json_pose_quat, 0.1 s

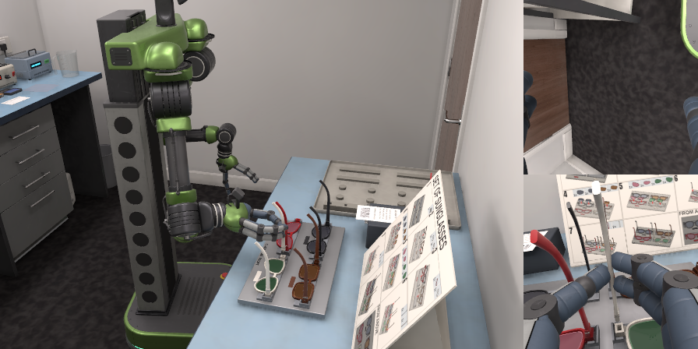R 427 -627 1012, 96 -26 -12, -27 -96 -3, 0, tips 0 -8 146, 12 8 147, -12 8 146. L 234 192 698, 51 -16 -84, -82 20 -53, 126, tips 0 75 145, 12 -74 147, -12 -74 147. Base. Camera 461 -1624 1652, -7 89 -44, 100 7 -2
{"right": {"position": [0.427, -0.627, 1.012], "rotation": [0.079, 0.739, -0.110, 0.660], "gripper": 0.000, "thumb": [0.000, -0.008, 0.146], "index": [0.012, 0.008, 0.147], "middle": [-0.012, 0.008, 0.146]}, "left": {"position": [0.234, 0.192, 0.698], "rotation": [0.157, -0.590, 0.758, -0.230], "gripper": 0.126, "thumb": [0.000, 0.075, 0.145], "index": [0.012, -0.074, 0.147], "middle": [-0.012, -0.074, 0.147]}, "base": [0.000, 0.000, 0.000]}

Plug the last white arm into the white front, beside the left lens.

{"right": {"position": [0.428, -0.627, 0.998], "rotation": [0.078, 0.739, -0.105, 0.660], "thumb": [0.000, 0.000, 0.142], "index": [0.012, 0.000, 0.143], "middle": [-0.012, 0.001, 0.143]}, "left": {"rotation": [0.157, -0.590, 0.758, -0.231]}}
